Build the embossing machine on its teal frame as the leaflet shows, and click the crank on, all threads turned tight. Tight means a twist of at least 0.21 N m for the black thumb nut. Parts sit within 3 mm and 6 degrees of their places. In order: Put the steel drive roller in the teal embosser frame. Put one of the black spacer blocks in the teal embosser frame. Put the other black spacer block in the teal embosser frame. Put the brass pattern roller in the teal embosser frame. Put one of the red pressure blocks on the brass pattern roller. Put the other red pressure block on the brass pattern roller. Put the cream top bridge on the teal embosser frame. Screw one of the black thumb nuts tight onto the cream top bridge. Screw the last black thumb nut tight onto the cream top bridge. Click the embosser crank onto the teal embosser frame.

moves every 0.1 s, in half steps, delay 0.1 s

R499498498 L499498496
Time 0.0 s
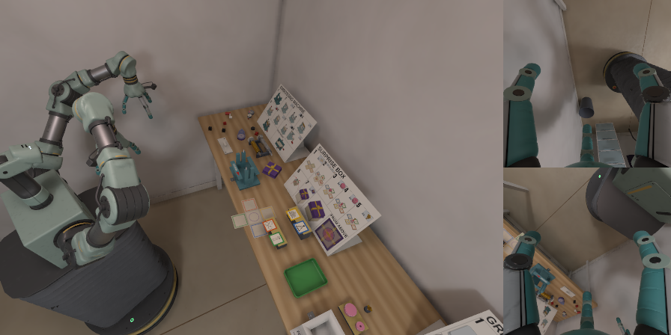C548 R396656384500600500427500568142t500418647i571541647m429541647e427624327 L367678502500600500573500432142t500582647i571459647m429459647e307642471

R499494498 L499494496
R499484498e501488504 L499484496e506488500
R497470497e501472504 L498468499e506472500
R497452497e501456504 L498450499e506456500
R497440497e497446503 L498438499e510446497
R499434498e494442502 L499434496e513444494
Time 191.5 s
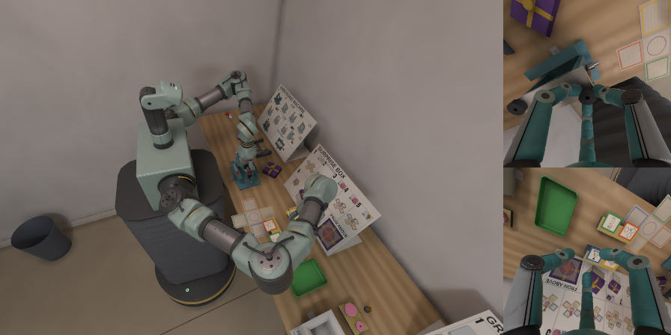C548 R558697353500600500471500596044t500470646i526515647m474515647e516638295 L503714441501600500522500403020t500518646i516491645m485491646e487638507

L495496504502640501500
L495496504501640502500
L494496502500640500500
L495496504500640500500i470518477m528520477
L494496502502640499500
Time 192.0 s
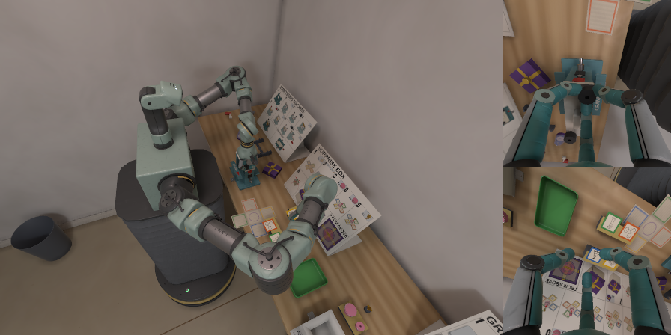C548 R558697353500600500471500596044t500470646i526515647m474515647e516638295 L503714441501600500428500431020t500518646i517492646m486490646e486633506

L494496502502642501500
L494496502502640501500t500473483i469518476m528521477
L495498504501640502500
L495496504500640500500
L495496504500634500500i469520475m529522476
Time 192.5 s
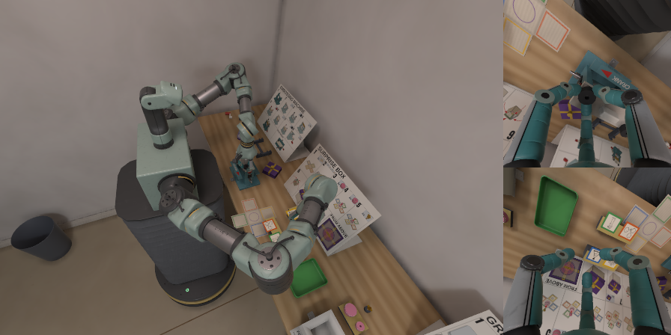C548 R558697353500600500471500596044t500470646i526515647m474515647e516638295 L503714441501600500401500517020t500517645i516491645m485490646e486629504

L495496504502594499500t500473483
L495496504502550501500m530522475
hold
hold
hold
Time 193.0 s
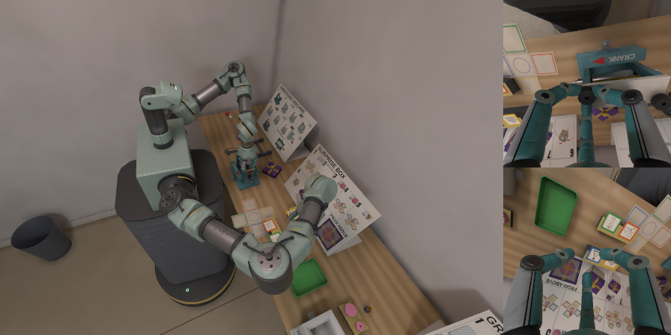C548 R558697353500600500471500596044t500470646i526515647m474515647e516638295 L503714441500600500431500572020t500517645i516491645m485490646e486627503

L495496504500498500500t500479488i476516483m524517483
L495496504500496500500t500493497i491506496m509507496
L495496504500494500500t500501500i501500500m499500500
L495498504500486500500t500502500i501499500m499499500
L495498504500448500500t500503500i502499500m498499500
L496498501500406500500t500504499i502499499m497499499
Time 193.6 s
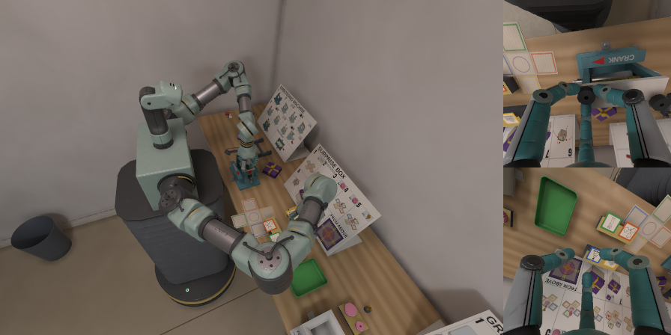C548 R557697353500600500471500596044t500470646i526515647m474515647e516638295 L503714441500600500424500565026t500520646i519489646m483487647e486627504

L496498501500374500500t500505500i503498499m495500499
L498498501499362498500t500504501i503498500
L498500501499360498500e504516505
L498498501499360498500i501499501m499500501
L498498501499360498500
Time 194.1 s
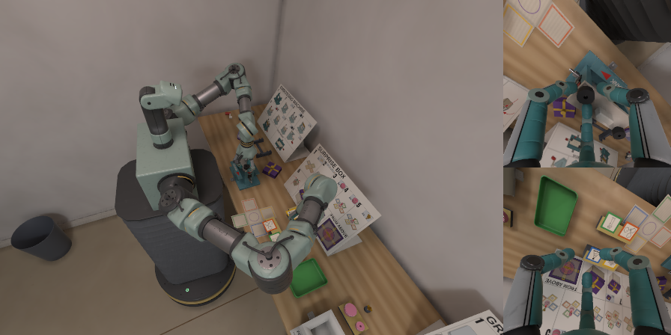C548 R558697353500600500471500596044t500470646i526515647m474515647e516638295 L503714441500600501403501474035t500525646i522487646m478487646e486631505

L498498501499360498500t500501500
L496498501500360500500m499500500
L495500504500360500500
L497498503499360498500
L496498501499360498500
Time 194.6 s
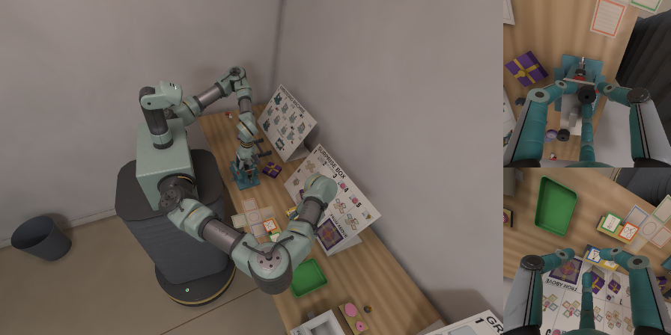C548 R557697353500600500471500596044t500470646i526515647m474515647e516638295 L503714441500600501473501404036t500526646i522487647m478487647e487635506

L498498501499360498500
L498498501499360498500
L498498501499358498500
L496498501499360498500
L496498501499360498500
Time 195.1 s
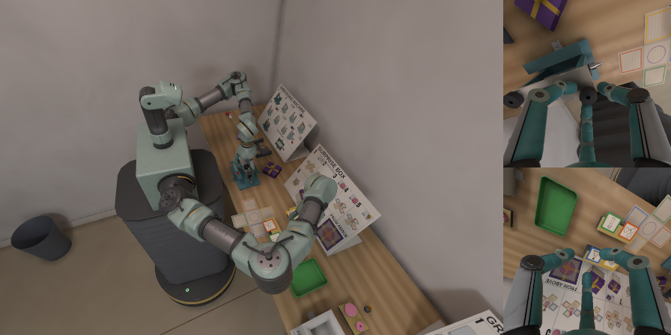C548 R558697353500600500471500596044t500470646i526515647m474515647e516638295 L503714441500600501570500428036t500526646i522487647m478487647e488642508

L496498501499360498500
L496498501499360498500
L496500501499360498500
L497498503499360498500
L497498503498360499500
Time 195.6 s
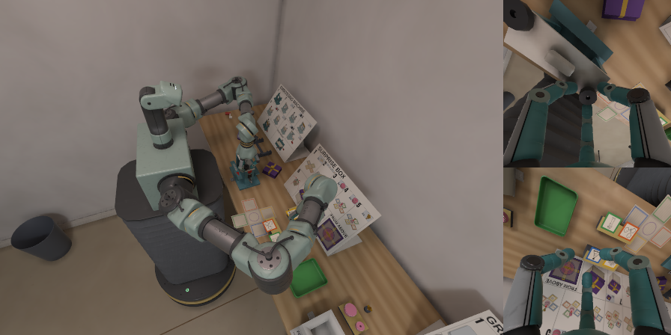C548 R557697353500600500471500596044t500470646i526515647m474515647e516638295 L503714441501600501599499513035t500526646i522487646m478487647e489647509

L498498501498360499500
L498498501499360498500
L498498501500360500500
L496498501500360500500
L496498501498360499500
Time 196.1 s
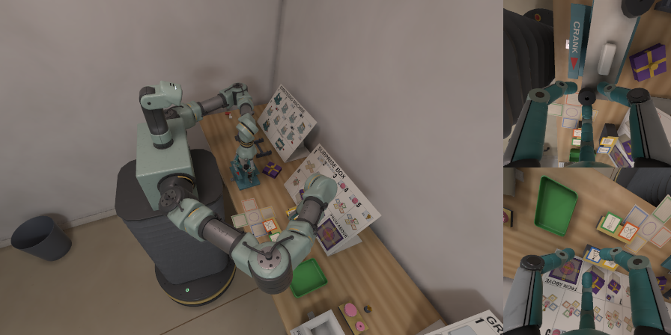C548 R558697353500600500471500596044t500470646i526515647m474515647e516638295 L503714441500600501530499596035t500526646i522487646m478487647e489658510

L496498501499366498500
L496498501499406498500
L498498501500450500500
hold
hold
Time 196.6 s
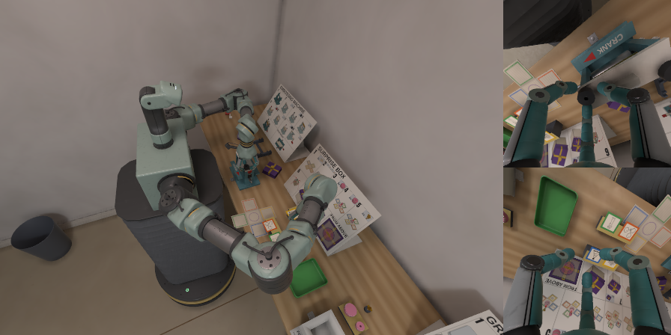C548 R557697353500600500471500596044t500470646i526515647m474515647e516638295 L503714441501600501468500595035t500526646i522487646m478487647e490663509

hold
L496498501500502500500t500496500i497502500m504502500
L496498501500504500500t500495500i496502500
Li496502500m504502500
L496498501500514500500t500495500i496502500m504503500
L498498501500550500500t500495500i496503500m504503500
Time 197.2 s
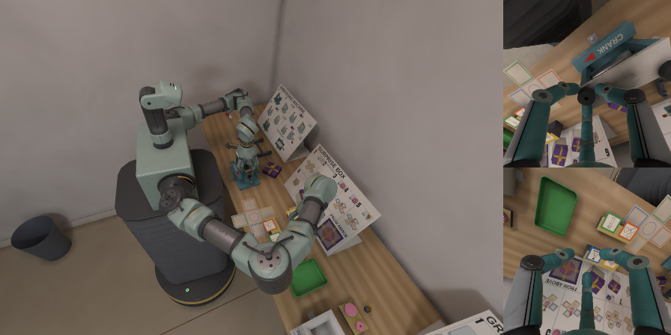C548 R557697353500600500471500596044t500470646i526515647m474515647e516638295 L503714441500600501470499595026t500521646i518489647m481489647e490663509

L496498501500594500500t500494498i491505496m509505496
L496498501500626500500t500486492i481512488m521511487
L496498501500638500500t500482489i477514484m526512483
L496498501501640502500t500483490m525511484
L496496501501640502500t500478487i473517479m531513479
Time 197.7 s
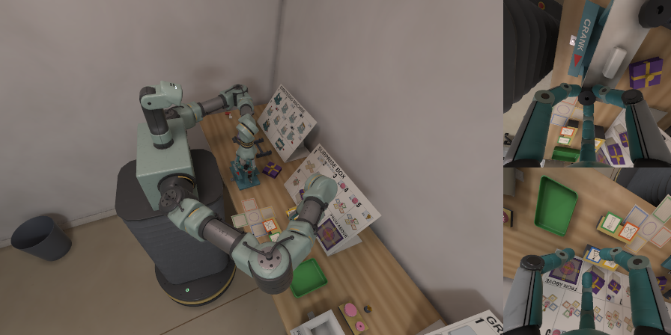C548 R558697353500600500471500596044t500470646i526515647m474515647e516638295 L503714441501600500551499586020t500518645i515490645m483493646e489656510

L494496502500640500500t500475484i469520474m535515474
L494496502500640500500t500473483i467521472m537516472
L494496502500640500500
L494496502502640501500
L495496504502640501500
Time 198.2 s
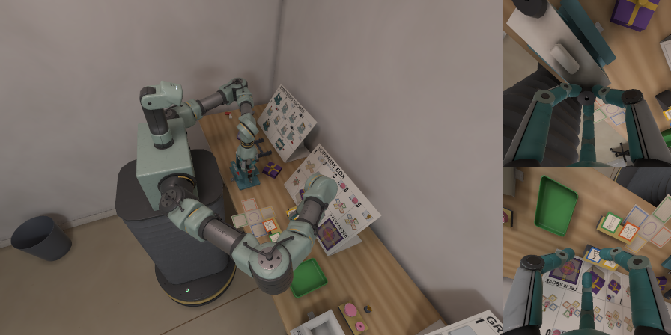C548 R558697353500600500471500596044t500470646i526515647m474515647e516638295 L503714441500600500600500500019t500517645i515491645m483494645e489648509

L495496504500640500500
L495496504500640500500
L493496504500640500500m537514472
L495496504502640501500
L495496504502640501500
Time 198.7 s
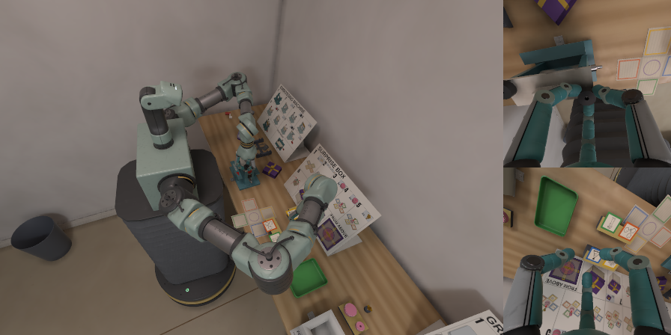C548 R558697352500600500471500596044t500470646i526515647m474515647e516638295 L503714441501600500551500414019t500517645i516491645m484493645e488641508

L495496506501640502500
L495496506500640500500
L495496506500640500500
L495496506502640499500
L497496505502640501500
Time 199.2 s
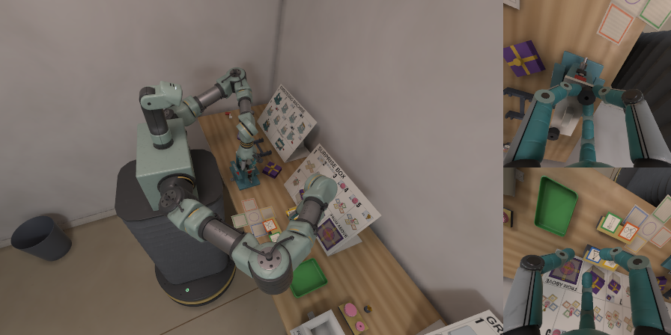C548 R557697353500600500471500596044t500470646i526515647m474515647e516638295 L503714441501600500461501408019t500517645i516492645m485493645e487636507

L497496505502640501500
L497496503501640502500
L497496503501640502500
L497496503500640500500
L497496503500640500500
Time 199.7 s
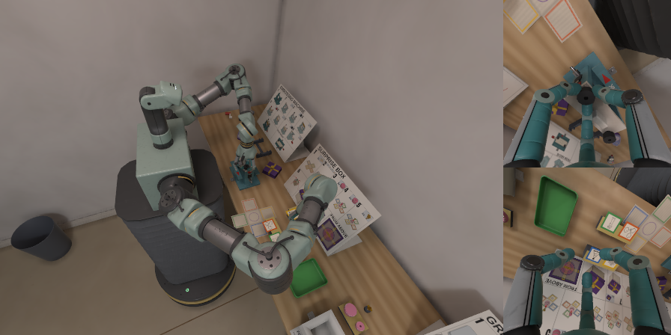C548 R558697353500600500471500596044t500470646i526515647m474515647e516638296 L503714441500600500401500486019t500517645i517492646m485491645e486631505

L496496501500642500500
L496496501502634501500i464519471m534516473
L496496501502594501500t500479488i469516478m529513480
L496496501502550499500t500480488i470516478m529512480
Lt500477486i467519474m532514476e499492496
